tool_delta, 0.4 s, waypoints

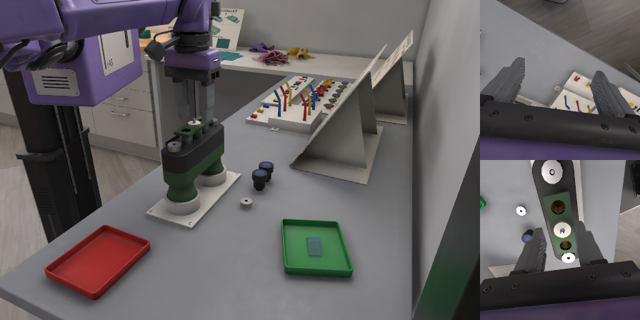R -85 228 642, 1 100 0, -91 1 41, 42. L -100 155 1023, 0 100 0, 10 0 99, 94. Base. Camera 1269, 1 46 89, 100 -2 0

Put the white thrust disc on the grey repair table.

R499504512499500500500 L499500500 B500500500
